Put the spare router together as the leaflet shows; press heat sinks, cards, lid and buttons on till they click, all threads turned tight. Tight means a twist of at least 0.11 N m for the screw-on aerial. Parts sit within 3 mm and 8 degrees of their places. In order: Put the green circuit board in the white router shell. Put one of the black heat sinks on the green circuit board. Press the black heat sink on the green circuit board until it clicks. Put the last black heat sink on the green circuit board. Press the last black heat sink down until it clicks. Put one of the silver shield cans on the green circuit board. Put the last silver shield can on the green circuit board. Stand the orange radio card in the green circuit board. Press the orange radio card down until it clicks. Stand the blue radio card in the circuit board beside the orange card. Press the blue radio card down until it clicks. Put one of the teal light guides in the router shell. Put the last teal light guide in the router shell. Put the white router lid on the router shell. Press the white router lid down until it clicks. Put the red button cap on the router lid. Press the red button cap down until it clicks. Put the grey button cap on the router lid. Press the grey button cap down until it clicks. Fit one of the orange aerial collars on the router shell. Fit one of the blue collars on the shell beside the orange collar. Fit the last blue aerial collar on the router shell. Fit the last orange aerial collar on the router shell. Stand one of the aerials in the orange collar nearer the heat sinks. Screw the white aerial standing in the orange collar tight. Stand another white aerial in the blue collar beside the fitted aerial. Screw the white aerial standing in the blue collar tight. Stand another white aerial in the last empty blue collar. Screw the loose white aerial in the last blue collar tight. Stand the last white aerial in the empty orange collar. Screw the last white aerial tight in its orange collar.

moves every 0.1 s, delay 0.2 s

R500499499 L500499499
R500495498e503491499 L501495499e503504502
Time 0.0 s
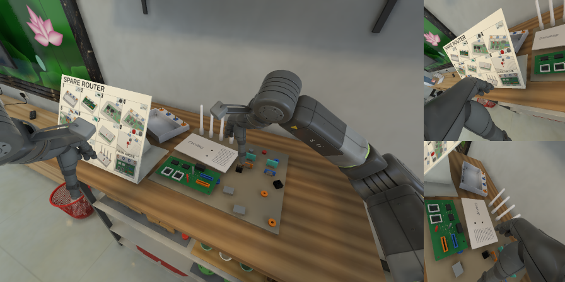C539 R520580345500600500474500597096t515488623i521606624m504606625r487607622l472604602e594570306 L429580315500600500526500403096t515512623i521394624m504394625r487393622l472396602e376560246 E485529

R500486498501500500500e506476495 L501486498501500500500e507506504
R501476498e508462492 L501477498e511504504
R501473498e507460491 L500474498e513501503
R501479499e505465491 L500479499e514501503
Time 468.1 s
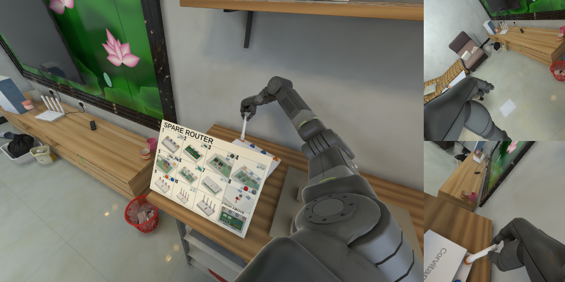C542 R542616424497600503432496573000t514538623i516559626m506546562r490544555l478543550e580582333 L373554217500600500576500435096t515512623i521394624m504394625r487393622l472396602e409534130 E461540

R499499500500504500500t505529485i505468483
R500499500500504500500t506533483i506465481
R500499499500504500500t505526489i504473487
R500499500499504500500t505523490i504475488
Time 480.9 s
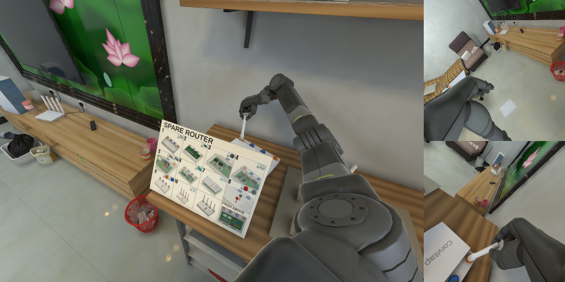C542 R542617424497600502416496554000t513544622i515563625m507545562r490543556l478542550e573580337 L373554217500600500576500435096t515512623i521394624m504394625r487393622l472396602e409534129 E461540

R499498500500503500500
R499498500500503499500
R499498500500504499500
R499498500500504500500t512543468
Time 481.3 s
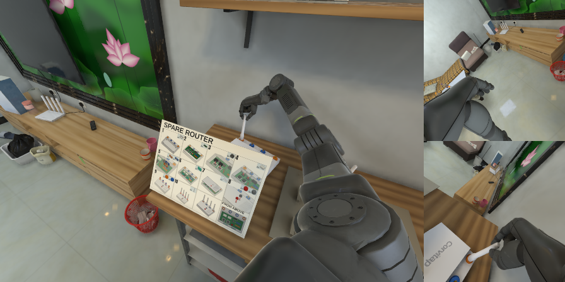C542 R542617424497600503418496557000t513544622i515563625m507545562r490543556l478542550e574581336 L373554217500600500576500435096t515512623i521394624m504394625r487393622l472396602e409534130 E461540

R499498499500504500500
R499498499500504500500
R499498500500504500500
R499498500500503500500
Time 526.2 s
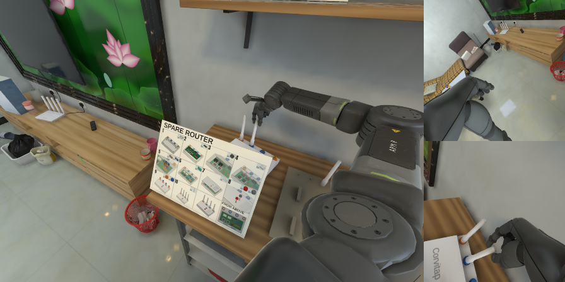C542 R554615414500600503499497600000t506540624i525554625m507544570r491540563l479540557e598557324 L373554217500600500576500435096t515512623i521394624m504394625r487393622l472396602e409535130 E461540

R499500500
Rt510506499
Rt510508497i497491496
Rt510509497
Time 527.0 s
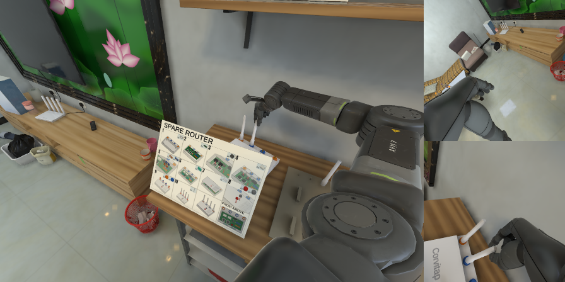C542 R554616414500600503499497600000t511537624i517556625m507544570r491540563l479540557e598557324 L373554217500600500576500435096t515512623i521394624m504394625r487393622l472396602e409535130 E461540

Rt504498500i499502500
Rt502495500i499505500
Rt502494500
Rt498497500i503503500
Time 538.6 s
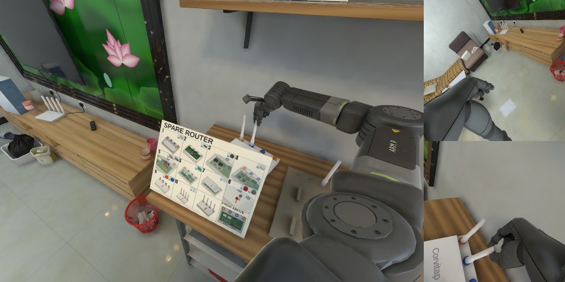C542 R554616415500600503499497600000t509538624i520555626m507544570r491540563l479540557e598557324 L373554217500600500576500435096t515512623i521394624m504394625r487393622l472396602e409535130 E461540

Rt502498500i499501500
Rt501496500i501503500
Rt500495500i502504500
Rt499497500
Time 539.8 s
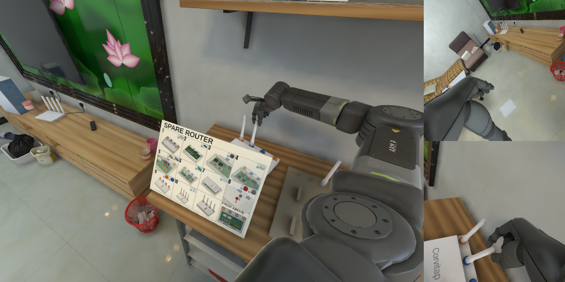C542 R554616415500600503499497600000t506540624i524553625m507544570r491540563l479540557e598557324 L373554217500600500576500435096t515512623i521394624m504394625r487393622l472396602e409535130 E461540

Ri497493498
Rt510506499
hold
hold
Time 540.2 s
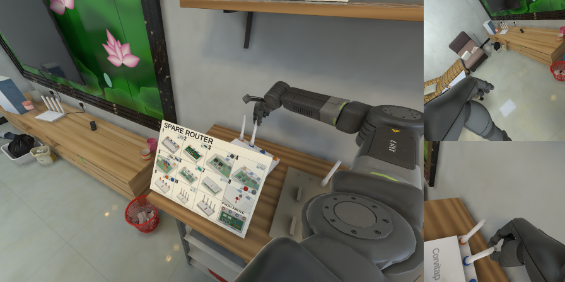C542 R554615415500600503499497600000t508540625i522554626m507544570r491540563l479540557e598557324 L373554217500600500576500435096t515512623i521394624m504394625r487393622l472396602e409535130 E461540

hold
hold
Ri498492496
hold
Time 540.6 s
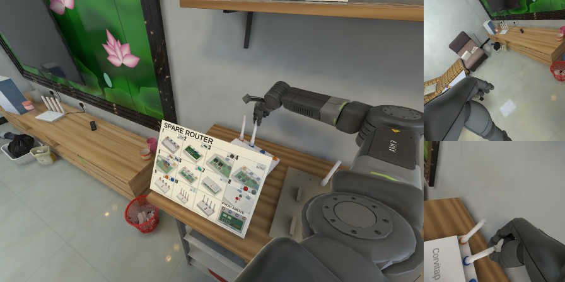C542 R554615415500600503499497600000t508538625i522555626m507544570r491540563l479540557e598557324 L373554217500600500576500435096t515512623i521394624m504394625r487393622l472396602e409535130 E461540

Rt505509498i499491496
Rt500502499i502497499
Rt496497500i504502500
Rt497496500
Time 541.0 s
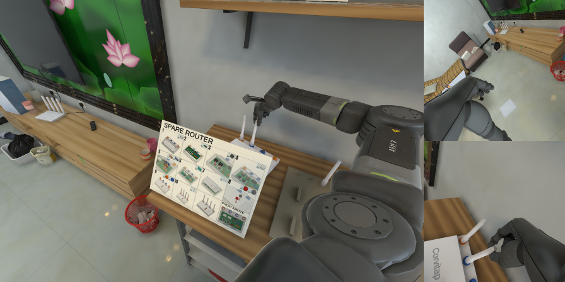C542 R554616415500600503499497600000t507538625i523555626m507544570r491540563l479540557e598557324 L373554217500600500576500435096t515512623i521394624m504394625r487393622l472396602e409535130 E461540

Rt500495500i499504500
Rt505495500i495505500
Rt508496500i492504500
Rt499500500i501500500
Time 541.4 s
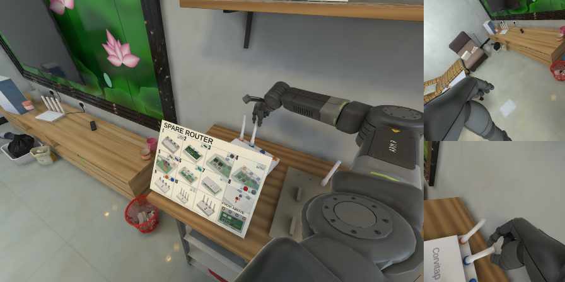C542 R554616414500600503499497600005t508533625i522560626m507544570r491540563l479540557e598557324 L373554217500600500576500435096t515512623i521394624m504394625r487393622l472396602e409535130 E461540

Rt500501500i501500500m500500502r500500501l500500501
Rt503500500i497501500m499499504r499500502l500499503
Rt507499500i495502500m499499504
Rt505508500i496496500r500500502
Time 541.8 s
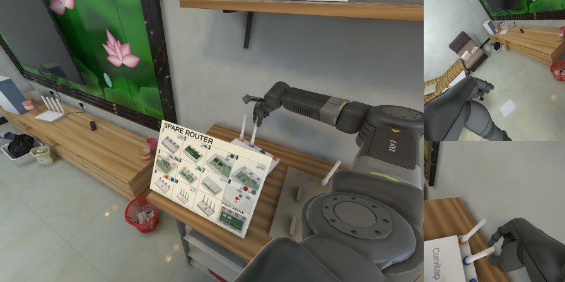C542 R554616414500600503499497600005t510533625i520561626m507544572r490540564l478540558e598557324 L373554217500600500576500435096t515512623i521394624m504394625r487393622l472396602e409535130 E461540

Rt502507500m500500501r500500501
Rt500502500i499494500
Rt501503499
Rt501509498i501494498m500500499r500500499l501500499
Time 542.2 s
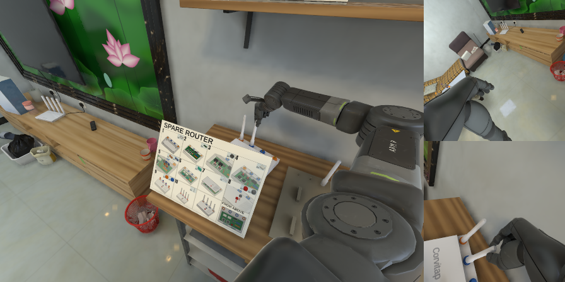C542 R554615415500600503499497600002t514534625i516558626m506543574r490540566l478539560e598557325 L373554217500600500576500435096t515512623i521394624m504394625r487393622l472396602e409535130 E461540

Rt502514496i502490496m500500497r500500497l501500497
Rt502517494i502488495
Rt502516495m500500497r500500497l501500497
Rm500500497r500500497l501500497
Rm500500497
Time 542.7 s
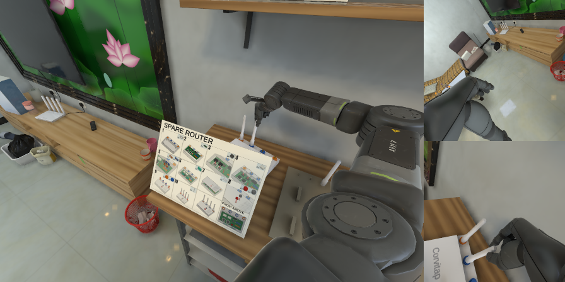C542 R554616414500600503499497600000t514536625i516557626m506544572r490540563l479539557e598557324 L373554217500600500576500435096t515512623i521394624m504394625r487393622l472396602e409535130 E461540

Rt501511497i501492498m500500497r500500497l500500498
Rt501513496i501491497m500500497r500501497l500500498
Rt502514495i502490496m500500497
R499500501t502513496i502491496m500500497r500501498l500501498
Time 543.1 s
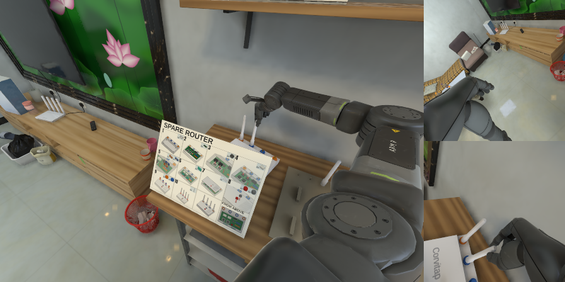C542 R554616414500600503499497600000t514535625i516557626m506544568r490540559l479539554e598557324 L373554217500600500576500435096t515512623i521394624m504394625r487393622l472396602e409535130 E461540

Ri502490497m500500497r500501498
Rt502514496i502489497
Rt502515495i502488496m500501498r499501499l500501499
Rr499501499
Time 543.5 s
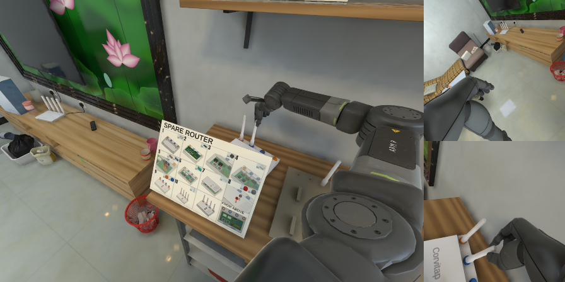C542 R554616415500600503500497600000t514536625i517557626m506545563r490542556l478541551e598557324 L373554217500600500576500435096t515512623i521394624m504394625r487393622l472396602e409535130 E461540

Rl500501499
Ri501489496r500501499
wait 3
Rt501508497i501492497m500500501r500500501l500500501
Rt500497500i501503500m500500502r500499502
Rt499496500i501505500m500500503l500499502
Rt496497500i504503500r500499502l501499502
Rt492501500i507500500m500500502r500500502
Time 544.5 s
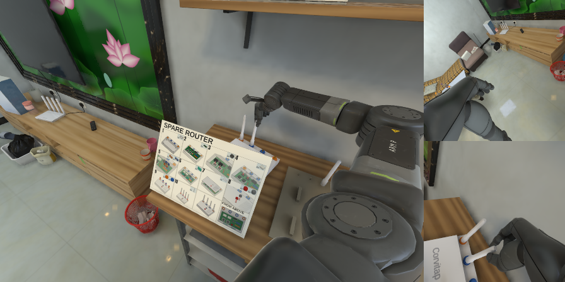C542 R554616415500600503499497600004t514533625i517559625m506545565r490542557l478541552e598557324 L373554217500600500576500435096t515512623i521394624m504394625r487393622l472396602e409535130 E461540

Rt490505500i509496500m500500502r500500502l501500502
Rt493507500i507494500
Rt499508500i501493500m500500502r500500501
Rt506510499i496490498r500500501
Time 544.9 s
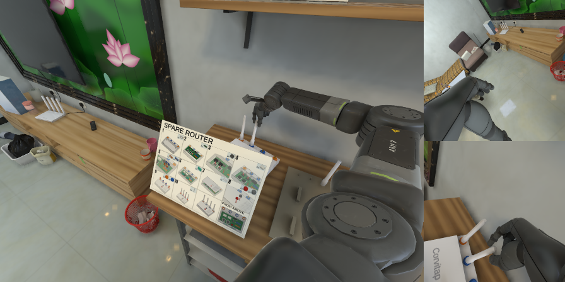C542 R554616415500600503499497600000t503537625i527556626m506545568r490541560l479541554e598557324 L373554217500600500576500435096t515512623i521394624m504394625r487393622l472396602e409535130 E461540

Rt511511498i494488496l500500501
Rt512506499i496492497
Rr500500501
Rt510505499i497493497
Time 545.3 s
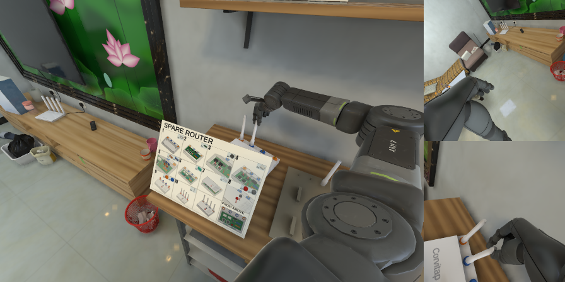C542 R554616415500600503499497600000t508541625i523553626m506545569r490541561l478540555e598557324 L373554217500600500576500435096t515512623i521394624m504394625r487393622l472396602e409535130 E461540

Rt509506498i497492496m500500501
Ri496491496
Rt510508497
Ri497490496
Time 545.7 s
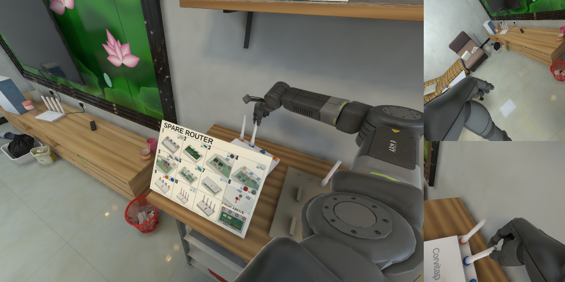C542 R554616415500600503499497600000t509540625i521555626m506545569r490541561l478541555e598557324 L373554217500600500576500435096t515512623i521394624m504394625r487393622l472396602e409535130 E461540

Rt510511496i499489496
hold
Rt505498500i499501500
Rt505495500i499504500
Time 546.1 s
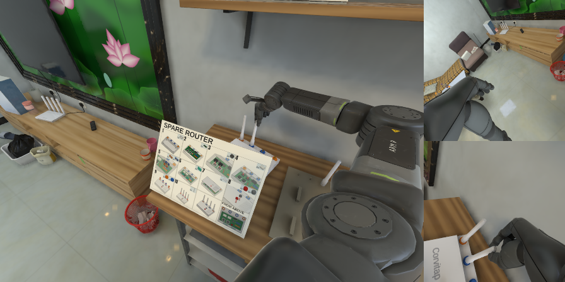C542 R554616415500600503499497600000t512537625i517556626m506545570r490541561l478541555e598557324 L373554217500600500576500435096t515512623i521394624m504394625r487393622l472396602e409535130 E461540

Rt504495500i499505500
Rt500497500i501504500
Rt493500500i506501500
Rt489504500i510497500
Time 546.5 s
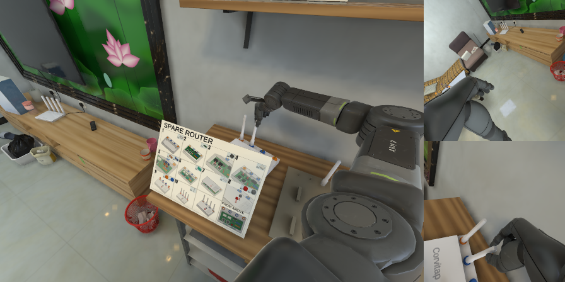C542 R553616414500600503499497600006t516532625i516561626m506545570r490541561l478541555e598557324 L373554217500600500576500435096t515512623i521394624m504394625r487393622l472396602e409535130 E461540

Rt489506500i510494500
Rt495507500i505493499
Rt503509499i498491498
Rt510512499i495489497
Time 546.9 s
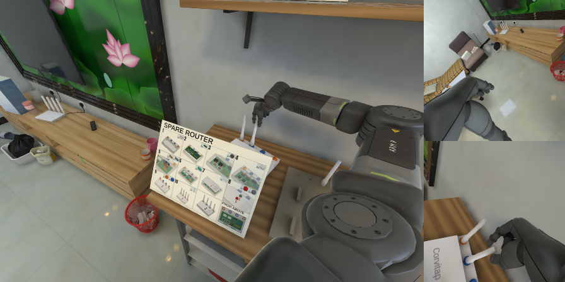C542 R554616414500600503499497600000t503536625i527556626m506545570r490541561l478541555e598557324 L373554217500600500576500435096t515512623i521394624m504394625r487393622l472396602e409535130 E461540

Rt510511498i494489496
Rt511506499i496493497
hold
Rt511507498i497492497
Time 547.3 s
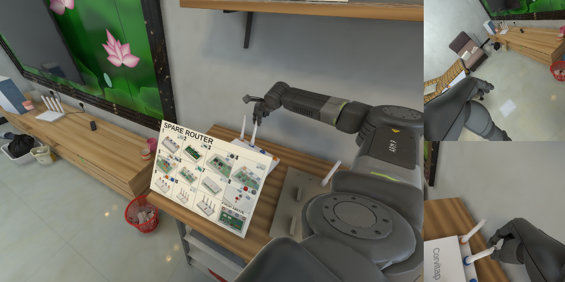C542 R554616415500600503499497600000t506539625i523554626m506545570r490541561l478541555e598557324 L373554217500600500576500435096t515512623i521394624m504394625r487393622l472396602e409535130 E461540

Rt511509497i497491496
Rt511510497i496491496
Rt509510497i497490496
Rt510511496
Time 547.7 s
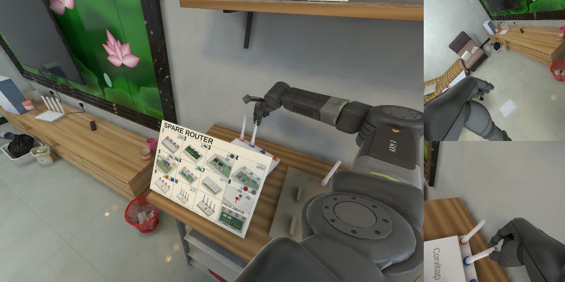C542 R554616415500600503499497600000t509539625i520555626m506545570r490541561l478541555e598557324 L373554217500600500576500435096t515512623i521394624m504394625r487393622l472396602e409535130 E461540

hold
hold
Rt503497500i499503500
Rt503495500i499506500
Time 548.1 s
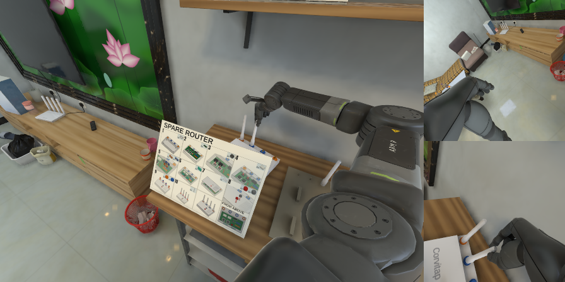C542 R554616415500600503499497600000t514536625i516556626m506545570r490541561l478541555e598557324 L373554217500600500576500435096t515512623i521394624m504394625r487393622l472396602e409535130 E461540

Rt501496500
Rt496499500i504503500
Rt490502500i509498500
Rt489506500i511495500
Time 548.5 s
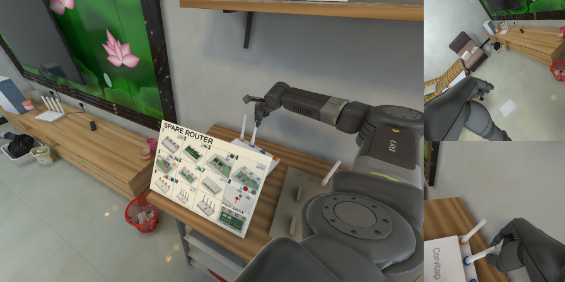C542 R554616414500600503499497600007t513531625i518561626m506545570r490541561l478541555e598557324 L373554217500600500576500435096t515512623i521394624m504394625r487393622l472396602e409535130 E461540

Rt493507500i507493500
Rt500508499i500492498
Rt507511499i495489497
Rt510511498i494488496
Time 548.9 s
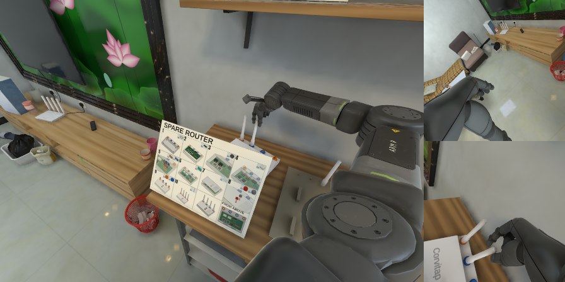C542 R554616415500600503499497600000t505539625i526553625m506545570r490541561l478541555e598557324 L373554217500600500576500435096t515512623i521394624m504394625r487393622l472396602e409535130 E461540

Rt510505499i496493498
hold
Rt511505499
Rt511507498i498493496
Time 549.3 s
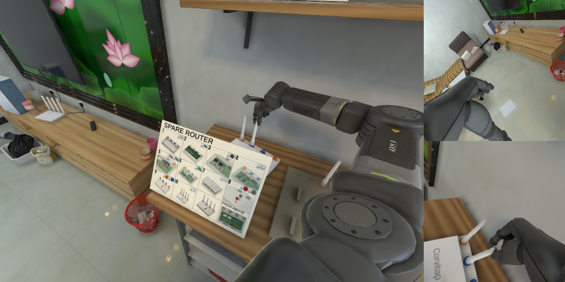C542 R554616415500600503499497600000t507540625i522553626m506545570r490541561l478541555e598557324 L373554217500600500576500435096t515512623i521394624m504394625r487393622l472396602e409535130 E461540

Rt511508497i497492496
Rt511510497i497491496
Rt511511497i497490496
Rt510512496i498489496
